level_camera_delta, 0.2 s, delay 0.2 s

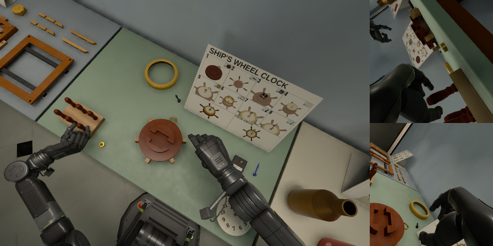R 65 584 123, -30 82 49, -44 -57 69, 29, tips 15 16 124, 15 77 126, 6 44 74, -10 40 66, -22 39 60. L -361 710 213, 17 15 98, -99 0 17, 22, tips 15 -21 124, 15 -72 125, 6 -44 75, -10 -40 66, -22 -39 60. Base. Camera 788, 6 95 32, 100 -6 0

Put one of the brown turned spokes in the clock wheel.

R500500499500500500501t500499500i500500500m500499500r500499500l500500500 L500500499500500500493t500494500i500505500m500500500r500500500l500500500 B500500500
